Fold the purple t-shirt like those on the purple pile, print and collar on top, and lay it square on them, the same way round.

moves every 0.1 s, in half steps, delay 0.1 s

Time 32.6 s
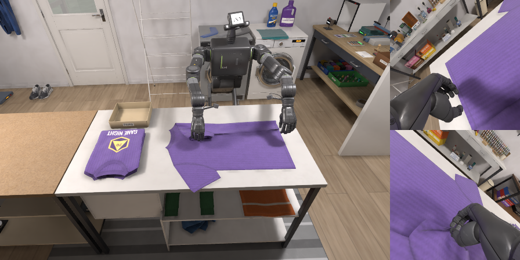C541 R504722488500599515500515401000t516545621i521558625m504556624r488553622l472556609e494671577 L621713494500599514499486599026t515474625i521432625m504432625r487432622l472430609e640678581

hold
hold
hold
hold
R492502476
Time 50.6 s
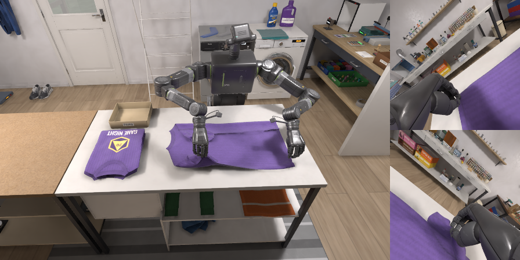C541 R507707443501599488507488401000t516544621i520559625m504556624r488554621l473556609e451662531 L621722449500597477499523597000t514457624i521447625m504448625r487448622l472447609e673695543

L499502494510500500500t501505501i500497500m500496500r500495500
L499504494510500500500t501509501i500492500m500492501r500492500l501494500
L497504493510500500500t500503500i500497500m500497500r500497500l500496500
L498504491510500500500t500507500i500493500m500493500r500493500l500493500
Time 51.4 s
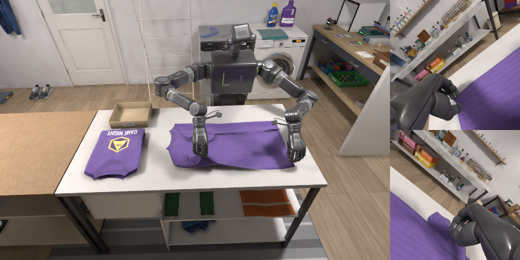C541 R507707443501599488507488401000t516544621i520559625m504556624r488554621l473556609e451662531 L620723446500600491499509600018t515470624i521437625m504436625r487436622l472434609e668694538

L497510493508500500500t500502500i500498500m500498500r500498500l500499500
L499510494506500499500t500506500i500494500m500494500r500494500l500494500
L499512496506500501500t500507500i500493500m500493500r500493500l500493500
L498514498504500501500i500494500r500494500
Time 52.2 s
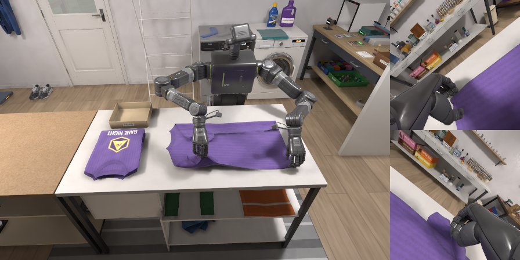C541 R507707443501599488507488401000t516544621i520559625m504556624r488554621l473556609e451662531 L620728445500600498499502600039t515480624i521426625m504426625r487426622l472424609e664694535

L500510502
L500510502
L500510502
hold
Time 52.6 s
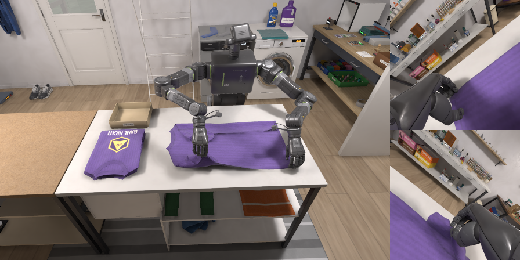C541 R507707443501599488507488401000t516544621i520559625m504556624r488554621l473556609e451662531 L620729445500600497499503600039t515480624i521426625m504426625r487426622l472424609e664695535

hold
hold
R502502502 L499510504t501498500i500502500m500502500r500502500l500501500
L501510506500500500500t501493499i500503499r500506500l500506500
L501510506t502485497i500507499m501504499
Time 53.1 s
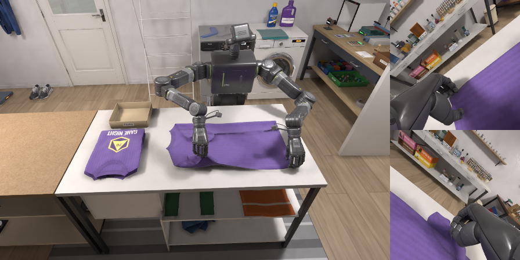C541 R507707443501599488507488401000t516544621i520559625m504556624r488554621l473556609e451662531 L619729445500600498499502600038t514480624i521427625m504427625r487427622l472424609e664695535

L501510506t502478495i499510498m501505499r500504500l500505500
L501508506t502480495i499510498m500505499r500502500
L501506506t501486496i500508498m500505499r500503500l500503500
L500506508t501492498i500506499m500505499r500504500l500504500
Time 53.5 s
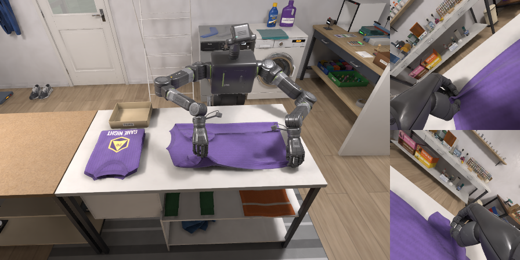C541 R507707443501599488507488401000t516544621i520559625m504556624r488554621l473556609e451662531 L620730445500600498499502600006t517457619i520439623m504433624r487433622l472431609e665695535

L500504508i500506499m500505499r500505500l500505500
L500504508t500495499m500504500r500504500l500504500
Lt500494498i500506499m500504500r500504500l500504500
L499504506t500493498i500507499r500503500
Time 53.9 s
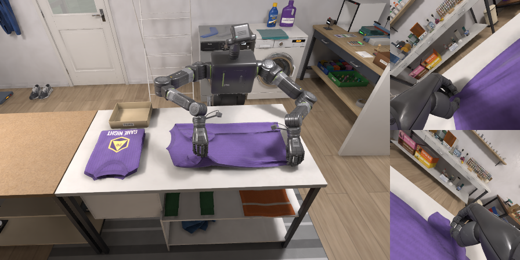C541 R507707443501599488507488401000t516544621i520559625m504556624r488554621l473556609e451662531 L620730446500600497499503600002t517456620i521440623m504438623r487438622l472436609e665695536

L499504508t500493497i500508498m500503499r500503500l500503500
Lt500492497i500509498m500503500r500503500
L501506506t500491497m500503500l501502500
L500506508m500503500r500502500l501502500
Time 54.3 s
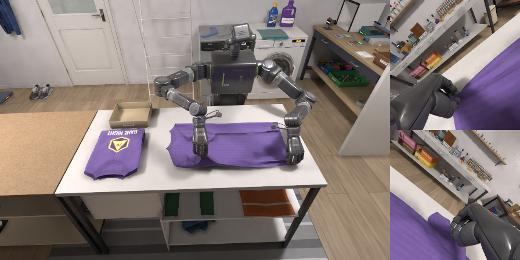C541 R507707443501599488507488401000t516544621i520559625m504556624r488554621l473556609e451662531 L620729447500600497499503600000t517456620i521441625m504441624r487442622l472439610e666695536

Lt500490496i499510497m500503499r500502500l500503500
L500506508t500489495i499511496m500504499r500502500
L500506508
Lr500501500l500501500
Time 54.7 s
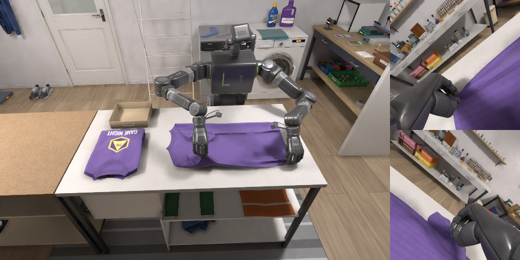C541 R507707443501599488507488401000t516544621i520559625m504556624r488554621l473556609e451662531 L619729448500600497499503600000t517455621i521441625m504442624r487444622l472442610e666695537

L501506506r500501500
L501506506i500512496
Lt500488495
Ll500501500
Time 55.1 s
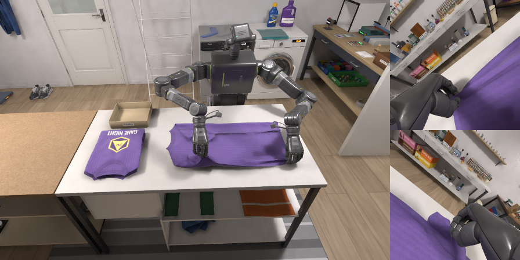C541 R507707443501599488507488401000t516544621i520559625m504556624r488554621l473556609e451662531 L619729449500600497499503600000t517455621i521441625m504442624r487445622l472443610e667695537

Lm500504499r500501500
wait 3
L499502504496500499500
L501498506492500500500
L501492506486500499500
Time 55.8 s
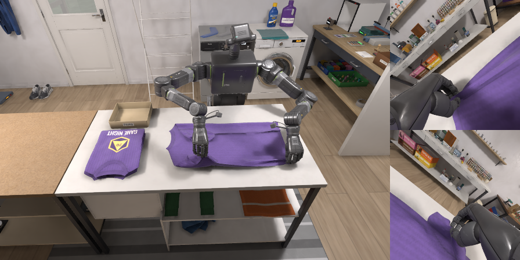C541 R507707443501599488507488401000t516544621i520559625m504556624r488554621l473556609e451662531 L619729449500600495499505600000t517455621i522441625m504443624r487446622l472444609e667696537

L501486506482500499500t500487495
L501482506480500498500i499512496
L501482506480500500500i499513496r500501500l500501500
L499484506480500500500m501504498e515496515
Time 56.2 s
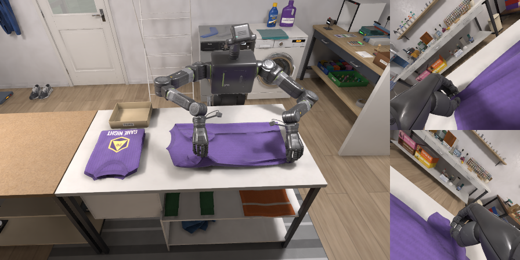C541 R507707443501599488507488401000t516544621i520559625m504556624r488554621l473556609e451662531 L620726449500599483499517599000t517455621i522440625m504443624r487446622l472444609e670697541

L501486506482500501500t500487494i498514495
L501486504484500499500t500486494m500505498r500501500l500501500
L501490504488500500500
L499494504492500500500
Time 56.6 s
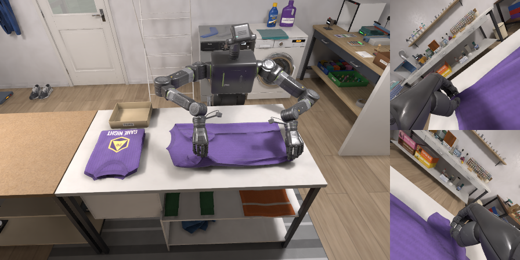C541 R507707443501599488507488401000t516544621i520559625m504556624r488554621l473556609e451662531 L620723449500596471499529596000t517455622i520441626m504444624r487447622l472445610e673697544

hold
hold
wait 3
L502502500
hold
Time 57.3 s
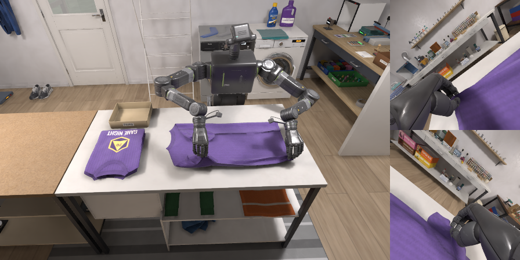C541 R507707443501599488507488401000t516544621i520559625m504556624r488554621l473556609e451662531 L620722450500595469499531595000t516455622i520440626m504444624r487447622l472445609e674697545

hold
L500502502
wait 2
B495500500
B483500500
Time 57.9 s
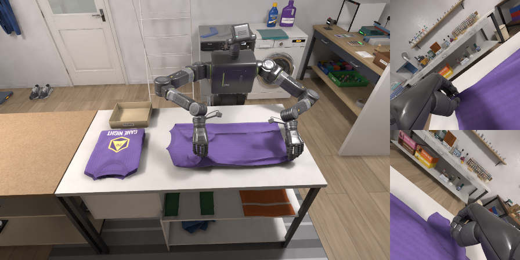C541 R507707443501599488507488401000t516544621i520559625m504556624r488554621l473556609e451662531 L620723449500595469498531595000t516455622i520440626m504444624r487447622l472445609e674697545

B469500500
B461500500
B464500500
B479500500
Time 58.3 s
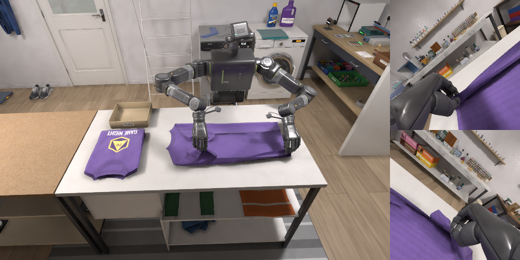C541 R507706456501599488507488401000t516544621i520559625m504556624r488554621l473556609e450662543 L620722463500595469499531595000t516455622i520440626m504444624r487447622l472445609e674697556

hold
hold
hold
hold
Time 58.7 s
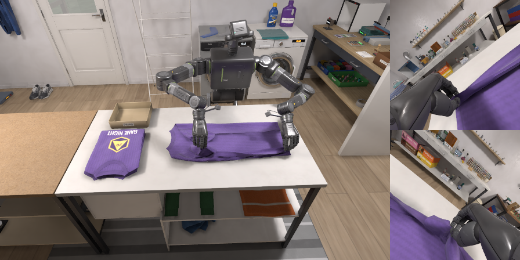C541 R507708458501599489507489401000t516544621i520559625m504556624r488554621l473556609e451662547 L620723465500595469498531595000t516455622i520440626m504444624r487447622l472445609e673698561

hold
R499494508498500500500
hold
hold
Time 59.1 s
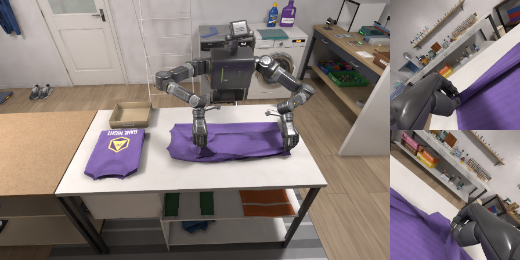C541 R507706459501599488507488401000t516544621i520559625m504556624r488554621l473556609e450662547 L620722466500595469498531595000t516455622i520440626m504444624r487447622l472445609e673697561

hold
hold
R499500514498502500500 L499500504496500499500
R499500524496502499500 L501500504494500501500
